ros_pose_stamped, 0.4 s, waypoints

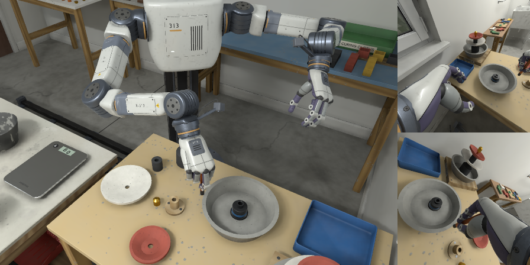R 685 -45 136, 0 0 -100, 97 23 0, 1, tips 16 36 124, 23 49 125, 6 56 126, -10 42 56, -22 42 51. L 580 262 243, 9 -49 -87, -98 -18 0, 60, tips 15 -10 124, 23 -84 126, 6 -84 125, -10 -40 66, -21 -38 60. Base. Camera 1250 -162 782, -76 14 -63, 18 98 0
right_pose: {position: {x: 0.6851, y: -0.0450, z: 0.1364}, orientation: {x: -0.619, y: -0.785, z: 0.000, w: 0.002}}
right_gripper: {position: 0.0010}
right_thumb: {thumb_x: 0.0156, thumb_y: 0.0365, thumb_z: 0.1238}
right_index: {index_x: 0.0235, index_y: 0.0486, index_z: 0.1251}
right_middle: {middle_x: 0.0058, middle_y: 0.0564, middle_z: 0.1255}
right_ring: {ring_x: -0.0101, ring_y: 0.0424, ring_z: 0.0563}
right_little: {little_x: -0.0219, little_y: 0.0420, little_z: 0.0513}
left_pose: {position: {x: 0.5805, y: 0.2618, z: 0.2426}, orientation: {x: 0.741, y: -0.620, z: 0.198, w: 0.165}}
left_gripper: {position: 0.0596}
left_thumb: {thumb_x: 0.0151, thumb_y: -0.0096, thumb_z: 0.1244}
left_index: {index_x: 0.0234, index_y: -0.0838, index_z: 0.1256}
left_middle: {middle_x: 0.0060, middle_y: -0.0845, middle_z: 0.1253}
left_ring: {ring_x: -0.0099, ring_y: -0.0401, ring_z: 0.0665}
left_little: {little_x: -0.0215, little_y: -0.0385, little_z: 0.0597}
base: {forward: 0.0000, left: 0.0000, turn_left: 0.000}

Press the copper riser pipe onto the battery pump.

right_pose: {position: {x: 0.7164, y: 0.0466, z: 0.1373}, orientation: {x: -0.594, y: -0.804, z: 0.001, w: 0.001}}
right_gripper: {position: 0.0000}
right_thumb: {thumb_x: 0.0151, thumb_y: 0.0490, thumb_z: 0.1203}
right_index: {index_x: 0.0225, index_y: 0.0449, index_z: 0.1241}
right_middle: {middle_x: 0.0058, middle_y: 0.0479, middle_z: 0.1215}
right_ring: {ring_x: -0.0102, ring_y: 0.0425, ring_z: 0.0562}
right_little: {little_x: -0.0213, little_y: 0.0411, little_z: 0.0520}
left_pose: {position: {x: 0.5800, y: 0.2614, z: 0.2430}, orientation: {x: 0.741, y: -0.621, z: 0.198, w: 0.165}}
left_gripper: {position: 0.0597}
left_thumb: {thumb_x: 0.0153, thumb_y: -0.0094, thumb_z: 0.1243}
left_index: {index_x: 0.0234, index_y: -0.0840, index_z: 0.1256}
left_middle: {middle_x: 0.0060, middle_y: -0.0846, middle_z: 0.1253}
left_ring: {ring_x: -0.0099, ring_y: -0.0403, ring_z: 0.0665}
left_little: {little_x: -0.0212, little_y: -0.0384, little_z: 0.0597}
base: {forward: -0.0001, left: -0.0001, turn_left: 0.000}
